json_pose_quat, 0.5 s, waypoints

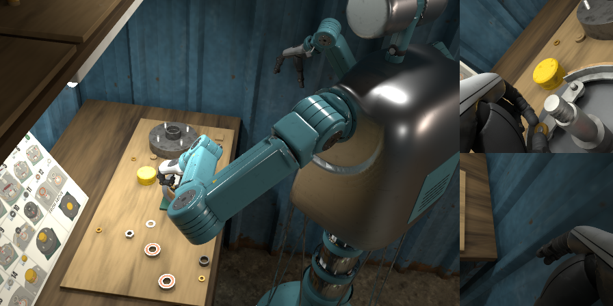R 453 -171 253, 0 0 -100, 100 0 0, 96, tips 15 -12 123, 21 106 124, 4 106 125. L 399 346 63, 1 0 -100, -89 -46 -1, 3, tips 17 -33 106, 18 -59 107, 7 -43 68. Base. Camera -364 869 962, 56 -54 -63, -65 -76 7
{"right": {"position": [0.453, -0.171, 0.253], "rotation": [0.000, 0.707, 0.707, 0.000], "gripper": 0.096, "thumb": [0.015, -0.012, 0.123], "index": [0.021, 0.106, 0.124], "middle": [0.004, 0.106, 0.125]}, "left": {"position": [0.399, 0.346, 0.063], "rotation": [0.001, -0.856, 0.518, -0.005], "gripper": 0.003, "thumb": [0.017, -0.033, 0.106], "index": [0.018, -0.059, 0.107], "middle": [0.007, -0.043, 0.068]}, "base": [0.000, 0.000, 0.000]}

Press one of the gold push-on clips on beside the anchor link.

{"right": {"position": [0.454, -0.171, 0.253]}, "left": {"position": [0.400, 0.346, 0.064], "rotation": [0.001, -0.855, 0.518, -0.006], "gripper": 0.000, "thumb": [0.019, -0.035, 0.105], "index": [0.018, -0.057, 0.106], "middle": [0.007, -0.044, 0.067]}}
